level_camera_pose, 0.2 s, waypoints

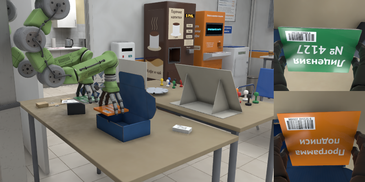R -134 388 1327, 0 100 0, -61 0 79, 126, tips 18 -77 145, 18 78 144, -18 78 144, -18 -77 145. L -293 381 1514, 0 100 0, -61 0 79, 126, tips 18 80 143, 18 -80 143, -18 -80 143, -18 80 143. Base. Camera 510, 0 22 98, 100 0 0
R467597582500600500439500579126t500500500i500500500m500500500r500500500 L427595629500600500439500579126t500500500i500500500m500500500r500500500 B500500500

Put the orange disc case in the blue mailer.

R467597582501600500439500579123t500511504i500485505m500483505r500519506 L427595628t500487505i500521507m500513505r500483506 B493446501
